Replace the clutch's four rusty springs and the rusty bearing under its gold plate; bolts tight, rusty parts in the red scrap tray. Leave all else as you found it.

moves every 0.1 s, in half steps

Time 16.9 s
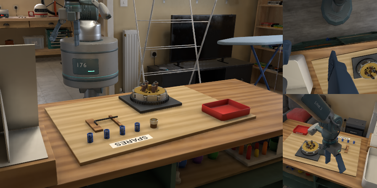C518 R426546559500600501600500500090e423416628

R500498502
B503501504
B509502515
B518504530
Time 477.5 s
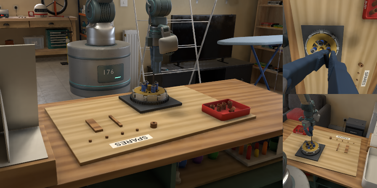C518 R514567524500600500522500402004e480430575

hold
R498498500500528500500
R497498497500552500500
R496498497500562500500
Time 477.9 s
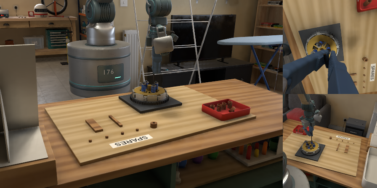C518 R514567523500600500498500400004e480430575

R496498498500562500500
R496498498500558500500
R496498499500552500500
R496498499500548500500
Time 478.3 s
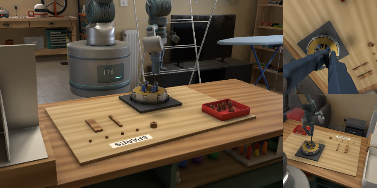C518 R514567522500600500461500408004e480430575

R496498500500548500500
R496498500499546498500
R496498500502542499500
R497498502502528499500
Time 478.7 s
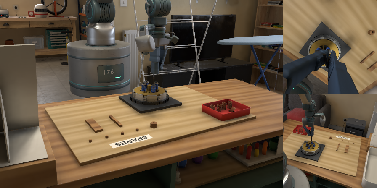C518 R513567521500600500438500422005e480430574

R497498502
hold
hold
R498498504502488499500
R499498506502470499500
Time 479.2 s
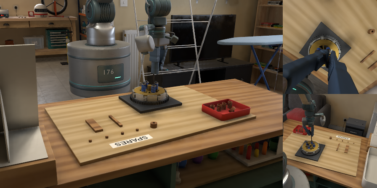C518 R513567522500600500440499420004e480430574

R501498504502458499500
R500498504500452500500
R500498504500454500500
R502496504500460500500
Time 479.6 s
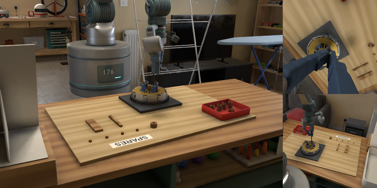C518 R514567522500600500470500405004e480430575

R501484504500476500500
R500472502498486500500
R497474505498466500500
R494488509500436500500
